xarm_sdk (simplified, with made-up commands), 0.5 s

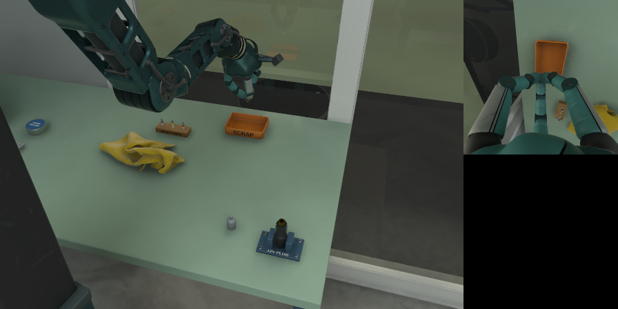R 628 31 116, 25 1 -97, -94 26 -24, 2, tips 0 -10 152, 6 4 153, -9 5 152. Base. Camera -250 -445 708, 67 40 -62, 50 -87 -3
arm.set_servo_cartesian([628.1, 31.4, 116.0, -165.9, 4.4, -104.1])
arm.set_gripper_position(9)
arm.move_thumb(0.0, -9.9, 151.7)
arm.move_index(6.3, 3.6, 152.6)
arm.move_middle(-8.8, 5.1, 152.1)
base.move(0.0, 0.0, 0.0)

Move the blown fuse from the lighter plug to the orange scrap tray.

arm.set_servo_cartesian([633.0, 28.3, 57.8, -165.8, 4.5, -104.7])
arm.set_gripper_position(1)
arm.move_thumb(0.0, -3.9, 148.7)
arm.move_index(-1.8, -2.4, 147.6)
arm.move_middle(-0.8, -0.9, 147.1)
